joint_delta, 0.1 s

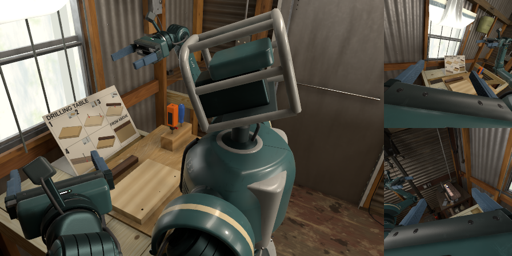R joints 71 53 -11 113 -71 76 4, 403 -184 1451, 46 86 -23, 88 -48 -4, 110. L joints 42 48 41 142 -76 91 21, 292 251 1405, 73 -68 -7, -68 -73 -1, 110. Torso joints 495. Base. Camera -23 541 1702, 25 -83 -50, -95 -30 3

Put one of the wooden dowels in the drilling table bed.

R515573419511458510508500 L497496503503500502499500 T502
